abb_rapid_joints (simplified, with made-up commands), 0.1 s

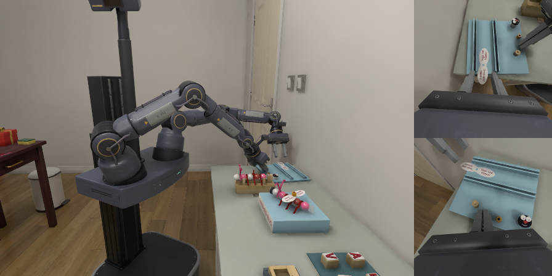R joints -47 77 -8 66 13 13 154, 519 304 26, 34 53 -78, 84 -54 0, 2. L joints 65 69 75 53 133 -77 -80, 565 467 56, 30 -53 -79, -87 -49 0, 38. Torso joints 451. Base. Camera 710 -710 442, -43 86 -25, 89 45 0
T_ROB_R: MoveAbsJ [-46.8,77.1,-8.2,66.2,12.9,13.3,153.7], v10, fine, tool0;
T_ROB_R: g_MoveTo 1.7;
T_ROB_L: MoveAbsJ [64.8,69.3,74.6,53.3,133.3,-76.9,-79.9], v10, fine, tool0;
T_ROB_L: g_MoveTo 37.9;
Set_torso [451.4];
Set_base [0.0,0.0,0.0];

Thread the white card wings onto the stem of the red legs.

T_ROB_R: MoveAbsJ [-46.9,77.9,-8.7,65.8,12.9,13.8,154.0], v80, fine, tool0;
T_ROB_R: g_MoveTo 6.1;
T_ROB_L: MoveAbsJ [63.5,67.4,72.2,55.2,130.7,-75.6,-76.3], v100, fine, tool0;
T_ROB_L: g_MoveTo 40.9;
